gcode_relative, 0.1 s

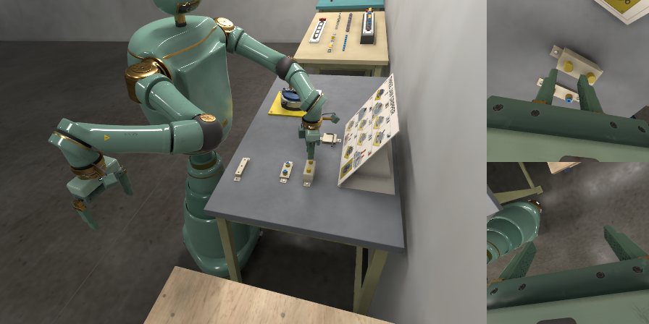R 162 -580 274, 0 0 -100, 0 -100 0, 110. L 501 16 94, 0 0 -100, 39 -92 0, 34. Base. Camera 734 -872 805, -40 67 -63, 89 44 -10

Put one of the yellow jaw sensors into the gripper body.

T2 G91 G1 X0.8 Y0.0 Z-0.1
